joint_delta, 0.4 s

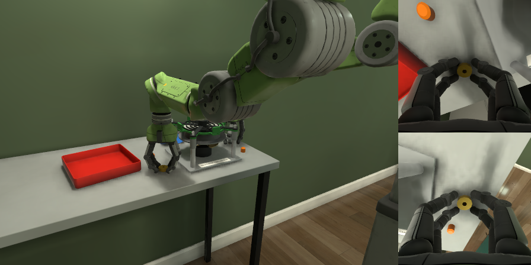R joints -6 7 56 17 151 96 -128, 563 -151 835, 0 0 -100, 26 -97 0, 22, tips 18 -19 146, 18 19 146, -18 19 146, -18 -19 146. L joints 0 -9 51 49 36 -111 90, 500 196 836, 0 0 -100, -59 -81 0, 22, tips 18 19 146, 18 -19 146, -18 -19 146, -18 19 146. Torso joints 797. Base. Camera -171 515 1205, 78 -53 -32, -56 -83 2

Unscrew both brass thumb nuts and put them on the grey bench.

R500496509500496508497502t500501500i500502500m500500500r500498500 L500496507502504493504501t500501500i500500500m500500500r500500500 B500500500
